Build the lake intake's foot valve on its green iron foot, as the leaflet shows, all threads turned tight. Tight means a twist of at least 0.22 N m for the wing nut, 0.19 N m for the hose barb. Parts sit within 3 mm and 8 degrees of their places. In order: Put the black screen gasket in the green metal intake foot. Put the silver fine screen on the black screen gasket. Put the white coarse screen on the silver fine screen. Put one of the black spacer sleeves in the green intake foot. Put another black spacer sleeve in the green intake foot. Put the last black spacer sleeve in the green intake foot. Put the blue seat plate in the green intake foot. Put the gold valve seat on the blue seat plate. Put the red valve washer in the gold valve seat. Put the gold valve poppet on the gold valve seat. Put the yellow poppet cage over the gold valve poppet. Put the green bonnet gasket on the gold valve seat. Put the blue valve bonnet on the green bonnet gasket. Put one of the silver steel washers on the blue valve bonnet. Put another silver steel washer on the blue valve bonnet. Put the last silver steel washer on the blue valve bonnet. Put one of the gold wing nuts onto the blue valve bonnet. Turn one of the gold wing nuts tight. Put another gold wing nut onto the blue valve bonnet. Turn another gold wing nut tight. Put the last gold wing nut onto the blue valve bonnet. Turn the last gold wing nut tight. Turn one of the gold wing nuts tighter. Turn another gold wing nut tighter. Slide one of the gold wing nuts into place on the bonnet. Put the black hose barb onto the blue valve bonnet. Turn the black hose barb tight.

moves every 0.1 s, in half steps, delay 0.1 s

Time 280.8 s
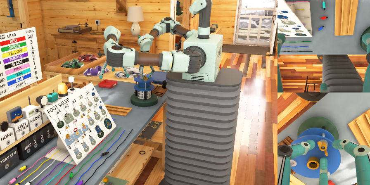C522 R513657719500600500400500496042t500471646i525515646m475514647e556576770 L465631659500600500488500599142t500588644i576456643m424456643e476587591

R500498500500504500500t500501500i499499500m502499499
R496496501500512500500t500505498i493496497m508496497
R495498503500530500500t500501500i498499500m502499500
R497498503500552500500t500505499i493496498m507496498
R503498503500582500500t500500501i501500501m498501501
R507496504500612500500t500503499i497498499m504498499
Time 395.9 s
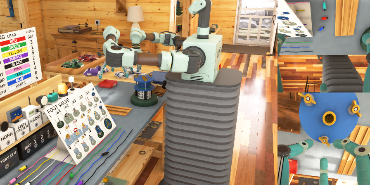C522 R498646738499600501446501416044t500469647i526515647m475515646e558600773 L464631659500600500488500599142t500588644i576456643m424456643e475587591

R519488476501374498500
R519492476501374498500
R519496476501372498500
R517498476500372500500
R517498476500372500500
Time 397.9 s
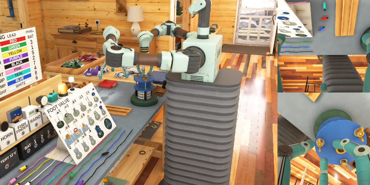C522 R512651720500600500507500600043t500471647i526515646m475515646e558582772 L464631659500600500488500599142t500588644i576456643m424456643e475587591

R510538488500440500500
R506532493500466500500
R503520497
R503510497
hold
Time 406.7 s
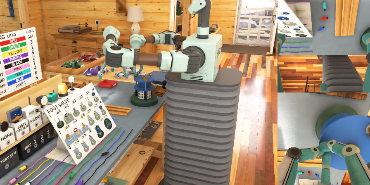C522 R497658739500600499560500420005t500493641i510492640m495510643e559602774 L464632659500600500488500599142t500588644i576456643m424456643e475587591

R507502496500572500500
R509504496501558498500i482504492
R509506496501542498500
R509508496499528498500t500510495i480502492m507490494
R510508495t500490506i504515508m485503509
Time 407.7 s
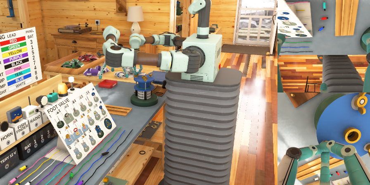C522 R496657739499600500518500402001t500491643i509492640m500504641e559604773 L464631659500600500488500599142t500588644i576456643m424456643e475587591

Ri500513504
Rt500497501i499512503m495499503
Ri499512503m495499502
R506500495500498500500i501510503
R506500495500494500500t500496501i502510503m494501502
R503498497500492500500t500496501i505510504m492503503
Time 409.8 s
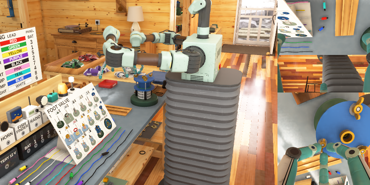C522 R498653738500600500531500405013t500486647i513507647m487508647e559600774 L464631659500600500488500599142t500588644i576456643m424456643e475587591

R501484498500440500500t500486500i512507500m488507500
R501486498500414500500
R501488498500396500500
R502492499500386500500
R502492499500380500500
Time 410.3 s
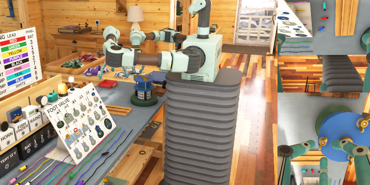C522 R498651738500600500570500428041t500471647i524514647m476514647e559596774 L464631659500600500488500599142t500588644i576456643m424456643e475587591

R502494499500378500500
R502496499500378500500
R502498499500378500500
R502498499500378500500
R501498498500378500500
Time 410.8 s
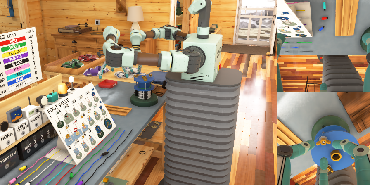C522 R498650739500600500600500509042t500471647i525515647m475515647e559590774 L464631659500600500488500599142t500588644i576456643m424456643e475587591

R503498497498380499500
R502498499498380499500
R502498499500380500500
R502498499499378502500
R502500499499378502500
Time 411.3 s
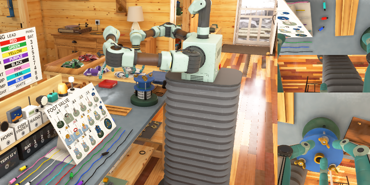C522 R498650738500600500556500583042t500471647i525515647m475515647e559585773 L464631659500600500488500599142t500588644i576456643m424456643e475587591

R502500499500380500500
R502500499500384500500
R501500498500392500500
R501500498500410500500
R501502498500430500500
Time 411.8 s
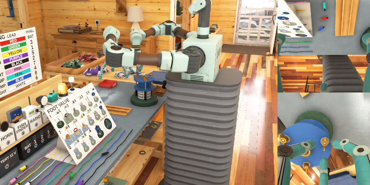C522 R498651738500600500473500596042t500471647i525515647m475515647e559582773 L464631659500600500488500599142t500588644i576456643m424456643e475587591

R502504499500454500500
R502504499500472500500
R502502499500486500500
hold
hold
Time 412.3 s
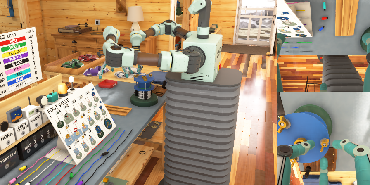C522 R498652739500600500441500581042t500471647i525515647m475515647e559581772 L464631659500600500488500599142t500588644i576456643m424456643e475587591

hold
R501504498500498500500
R500512500500496500500
R500524500
R500528500
R501526498
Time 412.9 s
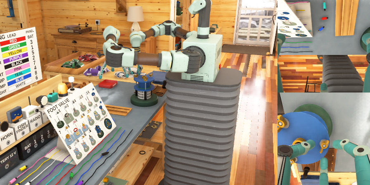C522 R498654739500600500439500579042t500471647i525515647m475515647e559582772 L464631659500600500488500599142t500588644i576456643m424456643e475587591

R501518498
R502508499
hold
hold
hold
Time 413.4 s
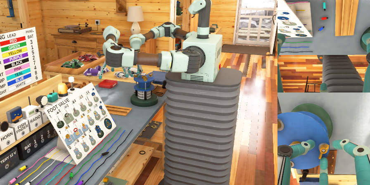C522 R498658739500600500439500579042t500471647i525515647m475515647e558585772 L464631659500600500488500599142t500588644i576456643m424456643e475587591

Rt500509500i492495500m508495500
R502498499500502500500t500513500i489493500m511493500
Rt500513500i489493500m511493500
R502498499500506500500t500504499i497498499m504498499
R503496497500518500500t500506497i491495495m509495495
R503496497500532500500t500511494i484491490m516491490
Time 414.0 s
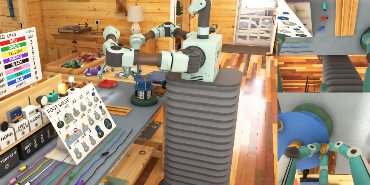C522 R498658739500600500440500580019t500484647i515509647m485509647e558585773 L464631659500600500488500599142t500588644i576456643m424456643e475587591

R503496497502550501500t500518490i476486484m524486484
R503496497502564501500t500517490i479487485m520485485
R503498497500572500500t500517490i480488486m518485486
R504500495500574500500t500510495i484491489m515487489
R504502495500574500500t500511494i482491488m515486488
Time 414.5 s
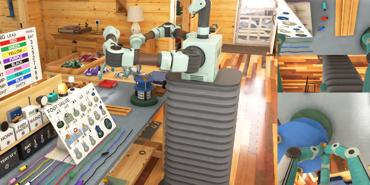C522 R497658739500600500472500596003t500491642i509504643m494508643e558586773 L464631659500600500488500599142t500588644i576456643m424456643e475587591

R504502495500576500500i481491487m515485487
R501502496500576500500t500512493m515484486e498526501
R501502496500576500500
R501502496500576500500m509483489
R501504498500576500500m507490493
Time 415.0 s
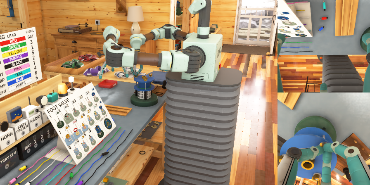C522 R498658739500600500526500597000t500492642i512501644m502505638e559589774 L464631659500600500488500599142t500588644i576456643m424456643e475587591

R500504500500576500500
R498504501500576500500
R498504501500578500500
R497504503500578500500i473495485m504493495
R496504507500578500500
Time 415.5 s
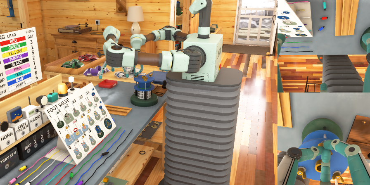C522 R498658738500600500572500569004t500493642i516498644m505503637e559592774 L464631658500600500488500599142t500588644i576456643m424456643e475587591

R495504509500574500500
R497504512500562500500
R496504513500548500500
R497504516500536500500
R499502518500530500500t500508496i474502488m502491497
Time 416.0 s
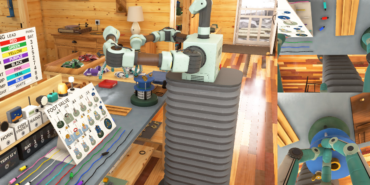C522 R498658736500600500595500530004t500496641i515492642m507504636e558595773 L464631658500600500488500599142t500588644i576456643m424456643e475587591

R501502519502530501500t500507497i475503489m501491498
R500502521502530501500t500506497i475503490m500491499
R502504521502530501500t500506498i476504491m499491500
R502504521502530501500t500503499i479505493m497492502
R502504521502530501500t500500501i482508496m493494504
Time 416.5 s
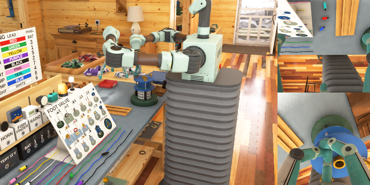C522 R497657736500600499599500511004t500497641i515491643m507505636e558596773 L464631658500600500488500599142t500588644i576456643m424456643e475587591

R503504524502530501500t500498502i485510498m491495505
R504504522502530501500t500497503i487512500m489496506
R504504522502532499500t500495503i489513500m488497506
R504504522501546498500t500494503i490514501m487497506
R504506522501558498500t500493503i491515501m487497506
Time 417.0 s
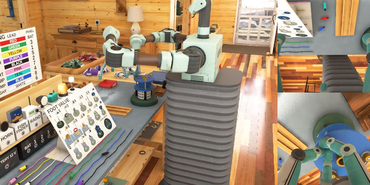C522 R497657736499600500600501493004t500498642i515489643m506507639e558597774 L464631658500600500488500599142t500588644i576456643m424456643e475587591

R504506522500558500500i492516502m487497506
R505506520502546501500t500492504i493517503m487497506
R503506520502536501500
R503506518502530499500i496516504m486497506
R503506518501530498500
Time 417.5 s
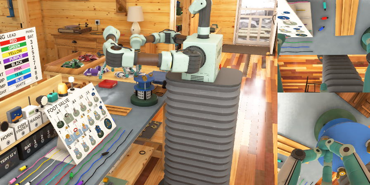C522 R497657736499600499592501461002t500499642i512489642m505508640e559599774 L464631658500600500488500599142t500588644i576456643m424456643e475587591

R504506516501532498500t500491505
R500508513500544500500t500490504i499512503m486497506
R501510511500558500500
R502510509500570500500i499512503
R502510509501576498500t500490505
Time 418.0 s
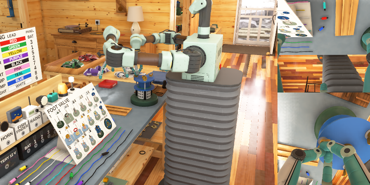C522 R498657737499600500575500434000t500499641i510493643m504509640e559601774 L464631659500600500488500599142t500588644i576456643m424456643e475587591

R502510509501578498500
R502510509500578500500
R502510509500576500500
R501510511500576500500
R503508511500576500500
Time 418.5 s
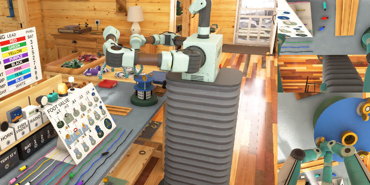C522 R498657737500600500534500406000t500498641i511494643m504509640e558603773 L464631658500600500488500599142t500588644i576456643m424456643e475587591

R503508511500578500500
R503506511500578500500
R500504508502576501500t500490505i499503500m490499505
R500504506502574501500i499502500
R503504505502554501500t500487506m498498501
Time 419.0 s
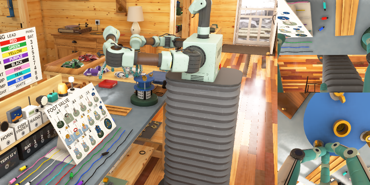C522 R498658738500600500475500403002t500497642i511505647m492508646e558608773 L464631659500600500488500599142t500588644i576456643m424456643e475587591

Rt500485507m498497500
Rt500484507
R504504507t500483508m497496500
Rt500481508m496496500
Rt500480508
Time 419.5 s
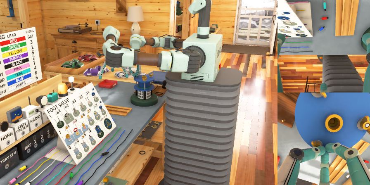C522 R497657737499600500458500409003t500495643i511506647m491508646e558609773 L464631658500600500488500599142t500588644i576456643m424456643e475587591

R503498503500500500500t500479508m496496500
R503500503t500478508
Rt500478508
hold
Rt500480507m501501501
Rt500480507m502502501
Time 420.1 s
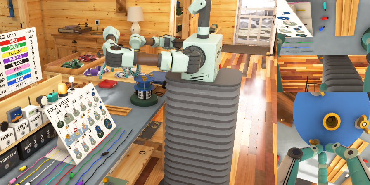C522 R497657736499600500458499409008t500490646i511506647m487504646e558609772 L464631658500600500488500599142t500588644i576456643m424456643e475587591

Rt500477506i502501500m500503500
R505502510500496500500
R507500510501492498500t500477506
R507498510501488498500t500478506
R507498510502488499500
R506498508501486498500
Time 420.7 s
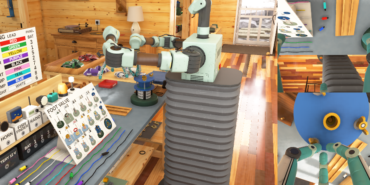C522 R497656737499600500462499408014t500483647i512507647m488506647e558608772 L464631658500600500488500599142t500588644i576456643m424456643e475587591

R504498507501486498500t500488503
R507492512t500490502
R510486515500492500500t500493502
R512484516t500496501
R509484511t500503499
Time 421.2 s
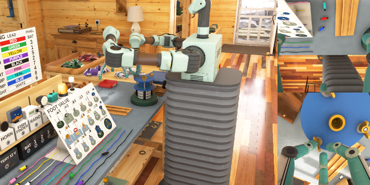C522 R497655738500600500469500405021t500473650i512507647m488507647e558606773 L464632659500600500488500599142t500588644i576456643m424456643e475587591

Rt500512497
Rt500513497
R500496500t500510497
hold
hold
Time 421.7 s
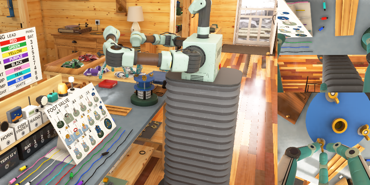C522 R498653740500600500471500404014t500484648i512507647m488507647e559605774 L464631659500600500488500599142t500588644i576456643m424456643e475587591

R502496499500498500500t500499500m500501500
R502492499500484500500t500491500i508504500m492505500
R502486499500466500500t500485500i513507500m487508500
R502484499500434500500
R503484497500408500500
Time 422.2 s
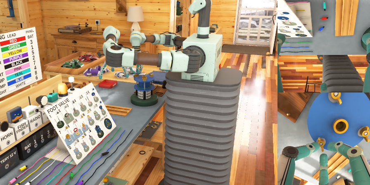C522 R498652740500600500478500402026t500478647i518510647m482510646e559603774 L464631659500600500488500599142t500588644i576456643m424456643e475587591

R501488498500388500500m497502500
R501490498500378500500
R502492499500374500500
R502492499500372500500
R503494497500372500500
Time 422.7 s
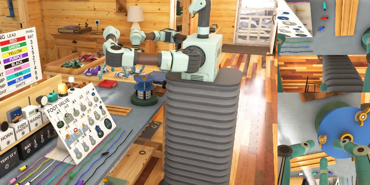C522 R498650740501600500561500421042t500471647i525514647m475515647e560595774 L464631659500600500488500599142t500588644i576456643m424456643e475587591

R503494497500370500500
R501496498500370500500
R502496499500372500500
R502496499500372500500
R502496499500372500500
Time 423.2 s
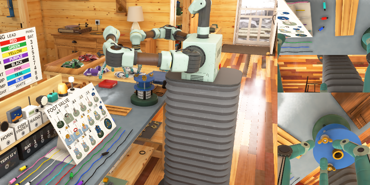C522 R498650740501600501600499504042t500471647i525514647m475515647e560589774 L464631659500600500488500599142t500588644i576456643m424456643e475587591

R502496499500372500500
R501496498500372500500
R503498497498372499500
R501498498498372499500
R502500499500372500500
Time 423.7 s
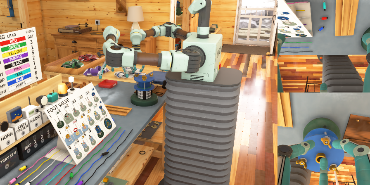C522 R498650740500600500555500583042t500471647i525514647m475515647e560584774 L464631659500600500488500599142t500588644i576456643m424456643e475587591

R502500499500372500500
R502502499500376500500
R502502499500382500500
R501504498500400500500
R502506499500422500500
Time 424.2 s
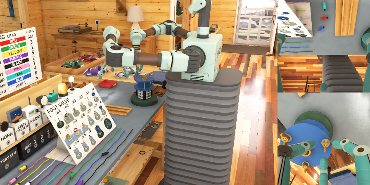C522 R498650740500600500476500597042t500471647i525514647m475515647e560581773 L464631659500600500488500599142t500588644i576456643m424456643e475587591

R502506499500448500500
R502506499500468500500
R502504499500482500500
hold
hold
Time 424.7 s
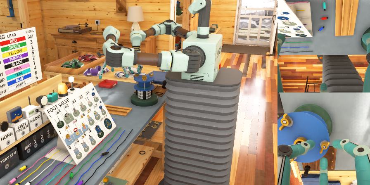C522 R498652740500600500440500580042t500471647i525514647m475515647e560581773 L464631659500600500488500599142t500588644i576456643m424456643e475587591

hold
R507482504
R515470513500502500500
R539472536
R564490560500504500500
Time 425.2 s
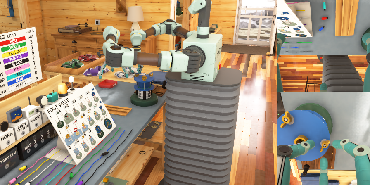C522 R499650741500600500439500579042t500471647i525514647m475515647e561580773 L464631659500600500488500599142t500588644i576456643m424456643e475587591

R585512579500504500500
R593530590500506500500
R594542592
R595548590500504500500
R593550590500504500500
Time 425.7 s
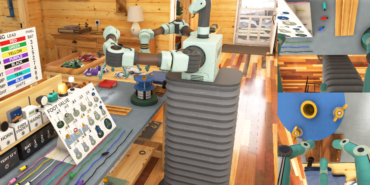C522 R515653757500600500441500581042t500471647i525514647m475515647e580582782 L464631659500600500488500599142t500588644i576456643m424456643e475587591

R593550588500506500500
R593550590
R593550588501506498500
R593552590
R591554587502504499500
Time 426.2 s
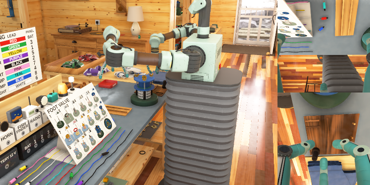C522 R536666779500600500445500583042t500471647i525514647m475515647e607591787 L464631659500600500488500599142t500588644i576456643m424456643e475587591

R585560581502504501500
R575562572502504501500
R559562555
R540556535
R522542517
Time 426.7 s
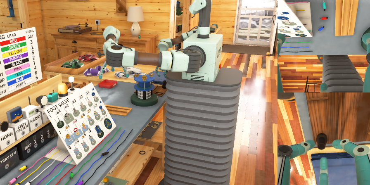C522 R551678794500600500447500585042t500471647i525514647m475515647e618596787 L464631659500600500488500599142t500588644i576456643m424456643e475587591

R510528507
hold
R501504498500502500500
R501498498
hold
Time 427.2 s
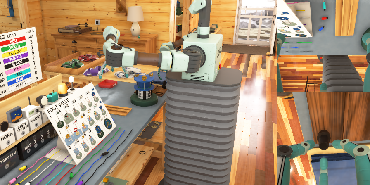C522 R554685797500600500447500585042t500471647i525514647m475515647e619598787 L464631659500600500488500599142t500588644i576456643m424456643e475587591

hold
hold
R501496496
R499494496
hold
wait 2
